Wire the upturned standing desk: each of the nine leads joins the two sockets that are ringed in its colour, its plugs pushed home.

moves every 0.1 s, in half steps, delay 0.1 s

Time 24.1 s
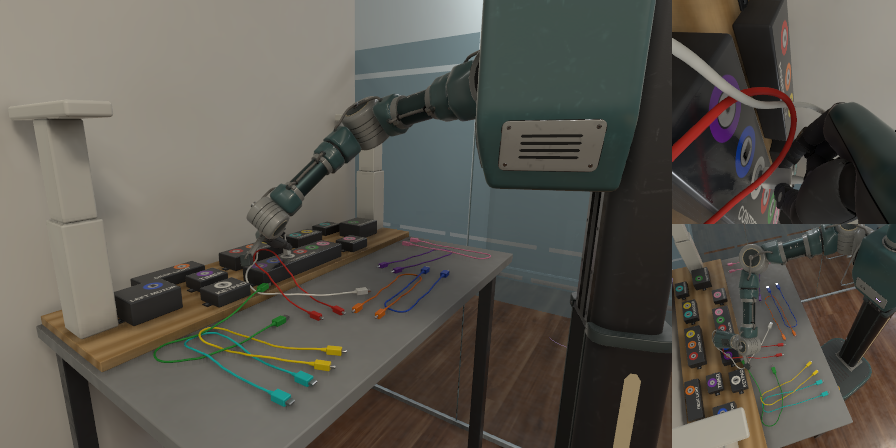C515 R464585514548564560427491568000t509540621i515564626m506545563r490543556l478542551e518504498

R517518497
R513518492
R512516494
R513516495
R514516497
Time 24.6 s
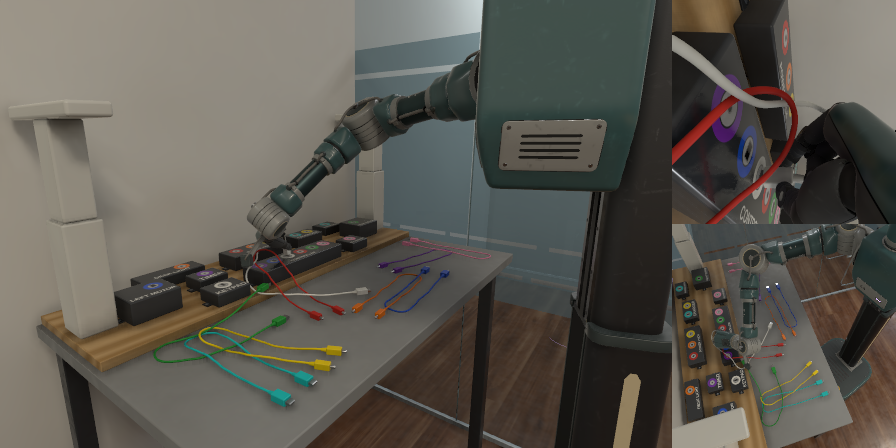C515 R464585514548564560427491568000t508542620i515566626m506545563r490543556l478542551e518504498

R512516496
hold
R512516496
hold
hold
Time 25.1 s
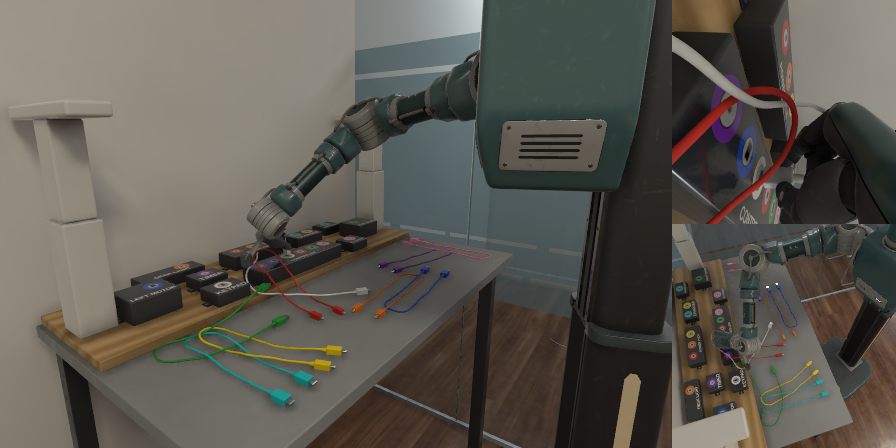C515 R464585514548564560427491568000t508542620i515566626m506545563r490543556l478542551e518504498

R509512497t506515494i504475492
R507506497t501500500i500499500
R504504498t500499500i500501500
R501500498t500498500i499501499
R499494497t501498500i500501499
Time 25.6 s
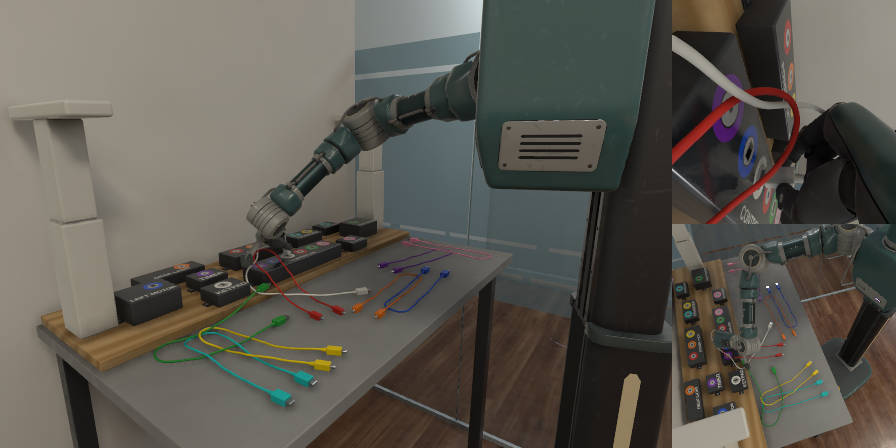C515 R464586514548564559427493568001t507541621i515568627m506545563r490543556l478542551e518504498

Rt501498500i500502500
Rt503489502i500505500m500499504r500499502l501498502
Rt505488503i500502499m500500506r500498506l501497503
Rt505490503i500499499m500500506r500500505l500498505
Rt504495502i500497500m500500506r500500502
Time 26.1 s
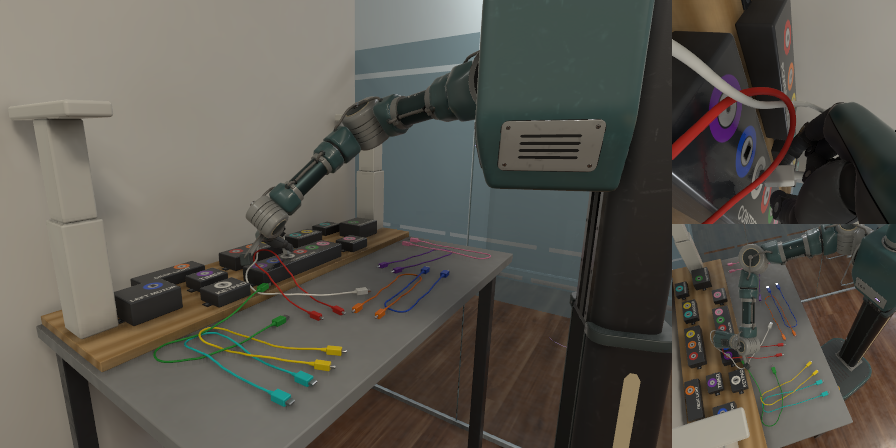C515 R464585514549564559427493568012t510531623i515572626m506544567r490541559l479540553e518504498

R501498498500498500500m500499504r500500502l500499503
R499494502497494498500i500498500m500499504l501500502
R498490506496490495500t501499500m500500502r500500502l501500502
R499490509495488494500r500500502
R499492509495488494500r500500502l500500502
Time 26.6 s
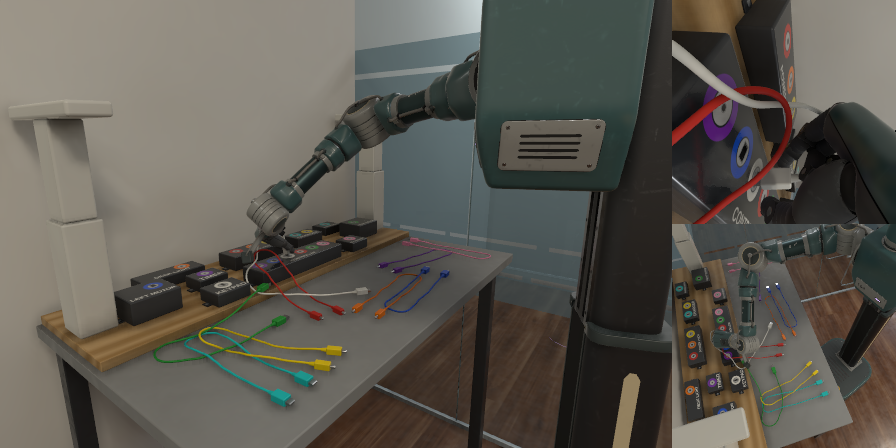C515 R464584515548565560424496565016t514525624i515569626m507543574r490541563l479539558e519503499

R498494506
Rr500499501
R499498497500500500500r500499501
hold
Rt500503500i500496500
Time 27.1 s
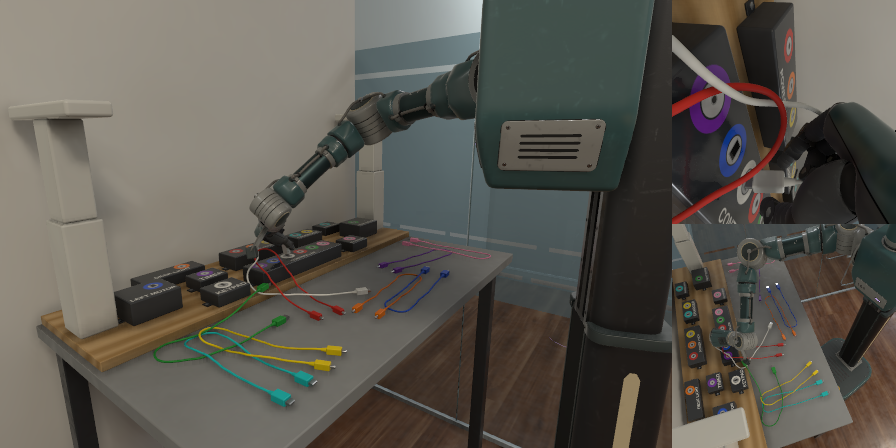C515 R463583516546565560421500561016t515525624i515569626m507544574r490541565l478539560e521501501

Rt500505500i500493500
Rt500505500
Rt500505500i500493500
Rt500504500i501493500
Rt500504500i501496499
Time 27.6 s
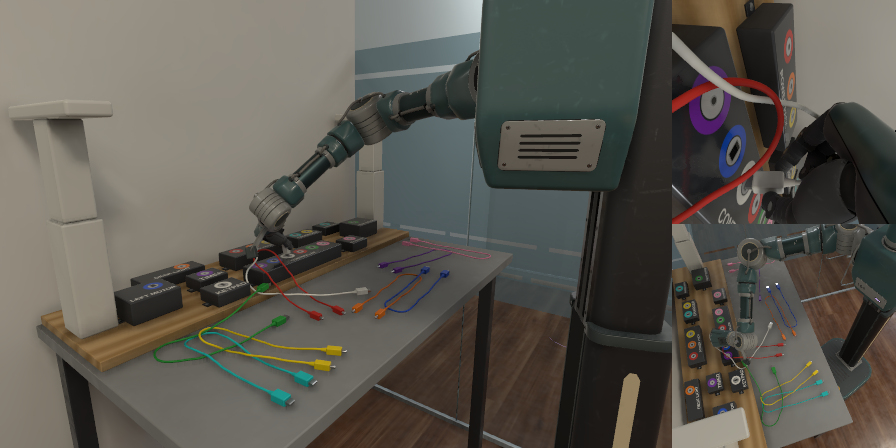C515 R463583516546565560421500561009t515530624i515563626m507544574r490540566l478539560e521501501

Rt500504499i501493498
Rt501509498i502489497m500500498r500500499l500501498
Rt501513496i502485495m500500497r500500497l501500497
Ri502485495m500500497l501501497
Rm500500497r500500497l501501497
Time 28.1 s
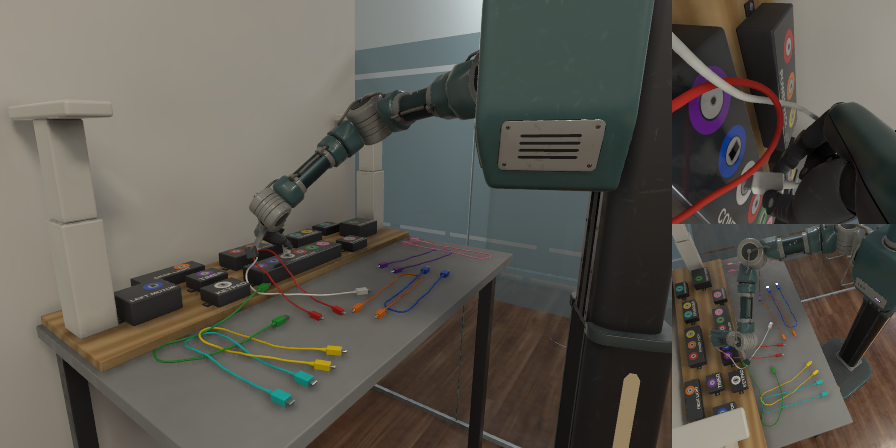C515 R463583516546565560421500561005t515532625i516559626m507544572r490540564l479539558e521501501

Rm500500497r500500497
Rm500500497l500500498
Rm500500497r500500497l500500498
hold
Rt502515495i503484494m500500497r500501497l500501498
R505500496t502519493i504480492m500500497l500501498
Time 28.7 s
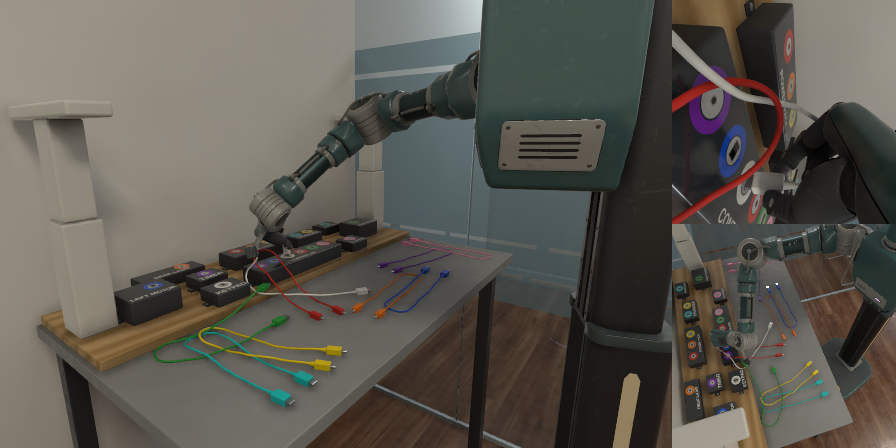C515 R463583516546565560421500561005t515532625i516559626m507544567r490540559l479540553e521501501

R507500493t502520493i504479492m500500497e498496499
R508500491m500501498r500501499l500501499
R508502489
Rr499501499
R507504493r499501499
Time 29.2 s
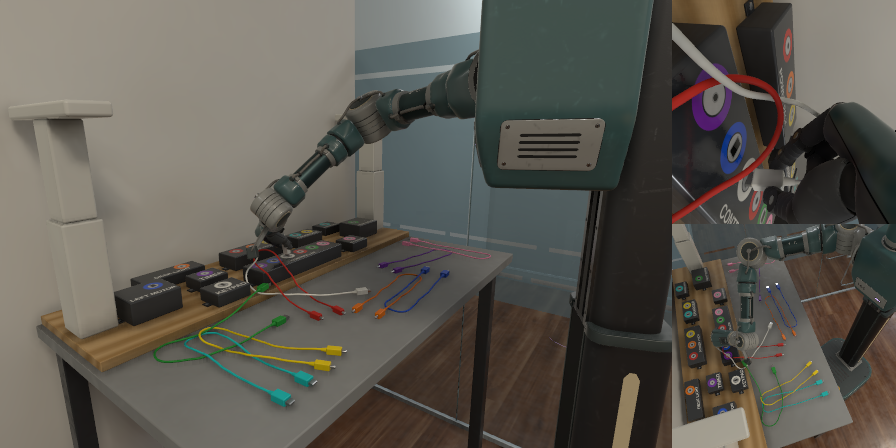C515 R464583516546565561421499561003t516534624i520560627m507545563r490542557l478542551e520500501

R506506495
hold
R506504495
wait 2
R506502495
R507500493
